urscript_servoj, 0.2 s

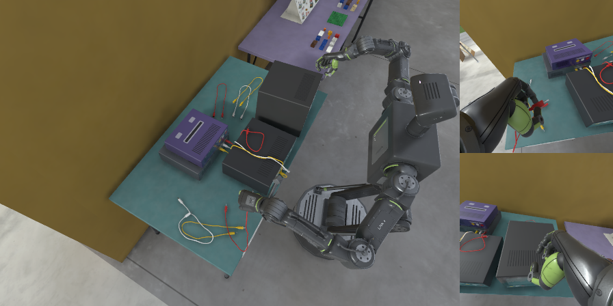R joints 94 94 -61 132 84 -81 78, 380 -337 414, 21 37 -91, 87 -50 -1, 11, tips 17 29 106, 17 66 108, 6 44 74, -10 40 66, -21 39 59. L joints 89 67 -78 82 99 -61 17, 563 359 328, -4 -36 -93, -100 5 2, 1, tips 18 -34 106, 19 -55 109, 7 -45 63, -10 -43 56, -22 -42 51. Torso joints 453. Base. Camera 524 784 1391, 15 -49 -86, -96 -28 0
servoj([1.6393, 1.6387, -1.0676, 2.3102, 1.4727, -1.4089, 1.3632]) # right
rq_move(226) # right
set_thumb([0.017, 0.029, 0.106]) # right
set_index([0.017, 0.066, 0.108]) # right
set_middle([0.006, 0.044, 0.074]) # right
set_ring([-0.010, 0.040, 0.066]) # right
set_little([-0.021, 0.039, 0.059]) # right
servoj([1.5493, 1.1676, -1.3568, 1.4305, 1.7251, -1.0706, 0.3018]) # left
rq_move(253) # left
set_thumb([0.018, -0.034, 0.106]) # left
set_index([0.019, -0.055, 0.109]) # left
set_middle([0.007, -0.045, 0.063]) # left
set_ring([-0.010, -0.043, 0.056]) # left
set_little([-0.022, -0.042, 0.051]) # left
set_torso([0.453])
set_base([0.000, 0.000, 0.0000])

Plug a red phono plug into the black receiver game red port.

servoj([1.5559, 1.1832, -1.3890, 1.5291, 1.6263, -1.0800, 0.5115]) # left
rq_move(255) # left
set_thumb([0.020, -0.052, 0.096]) # left
set_index([0.023, -0.038, 0.096]) # left
set_ring([-0.010, -0.042, 0.056]) # left
set_little([-0.021, -0.042, 0.051]) # left
